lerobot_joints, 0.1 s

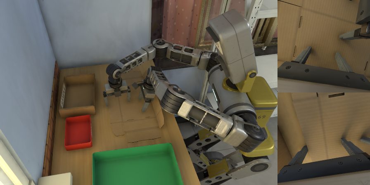R joints 94 27 -97 67 -84 88 -65, 552 -172 14, -2 0 -100, -97 -24 2, 110. L joints 108 -18 -111 73 -82 73 -81, 423 -150 17, 29 5 -95, 17 -99 0, 80. Torso joints 224. Base. Camera 453 740 940, -1 -73 -69, -100 2 -1
{"right_j1.pos": 94.1, "right_j2.pos": 27.1, "right_j3.pos": -96.8, "right_j4.pos": 66.8, "right_j5.pos": -84.0, "right_j6.pos": 88.1, "right_j7.pos": -64.6, "right_grip.pos": 100, "left_j1.pos": 108.5, "left_j2.pos": -18.5, "left_j3.pos": -110.7, "left_j4.pos": 72.7, "left_j5.pos": -82.0, "left_j6.pos": 73.3, "left_j7.pos": -81.1, "left_grip.pos": 73, "t1.pos": 224.2, "forward.pos": 0.0, "left.pos": 0.0, "turn_left.pos": 0.0}

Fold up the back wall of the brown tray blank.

{"right_j1.pos": 91.9, "right_j2.pos": 29.7, "right_j3.pos": -93.1, "right_j4.pos": 64.2, "right_j5.pos": -78.1, "right_j6.pos": 88.4, "right_j7.pos": -69.8, "right_grip.pos": 99, "left_j1.pos": 106.5, "left_j2.pos": -18.9, "left_j3.pos": -112.8, "left_j4.pos": 71.8, "left_j5.pos": -83.5, "left_j6.pos": 71.4, "left_j7.pos": -81.4, "left_grip.pos": 72, "t1.pos": 222.8, "forward.pos": -0.2, "left.pos": -0.1, "turn_left.pos": 0.0}
